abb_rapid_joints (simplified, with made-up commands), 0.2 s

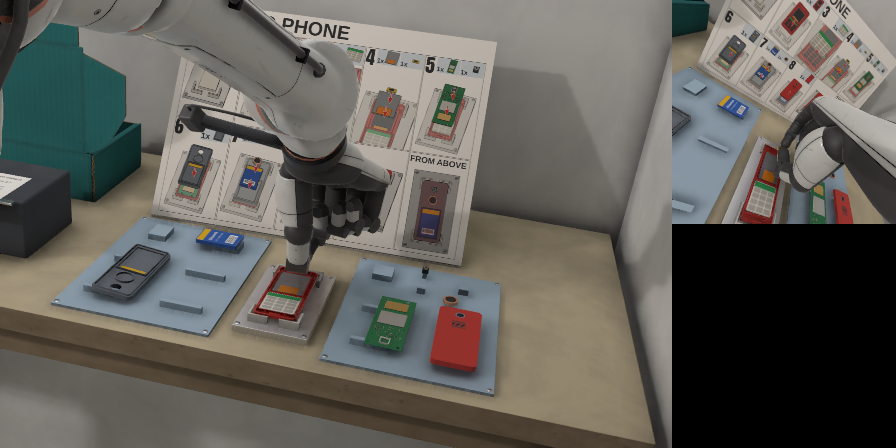R joints 15 5 112 4 28 -23, 642 -113 31, 4 -1 -100, 99 -13 4, 0, tips 25 56 155, 26 78 156, 10 62 95, -14 59 85, -31 58 77. Torso joints 321. Base. Camera -205 -249 486, 90 11 -42, 17 -98 10
MoveAbsJ [14.7,4.8,112.4,3.7,28.0,-22.8], v10, fine, tool0;
g_MoveTo 0.0;
Set_thumb [24.7,55.6,154.8];
Set_index [26.1,77.7,156.3];
Set_middle [9.6,62.2,95.1];
Set_ring [-14.5,58.7,84.9];
Set_little [-30.6,57.6,77.0];
Set_torso [320.5];
Set_base [0.0,0.0,0.0];

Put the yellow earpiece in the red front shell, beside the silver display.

MoveAbsJ [14.7,5.3,112.6,4.5,27.9,-23.2], v40, fine, tool0;
Set_thumb [24.5,58.1,153.5];
Set_index [26.6,75.8,154.6];
Set_middle [9.5,62.4,95.1];
Set_ring [-14.8,58.9,84.5];
Set_little [-30.0,57.5,77.1];
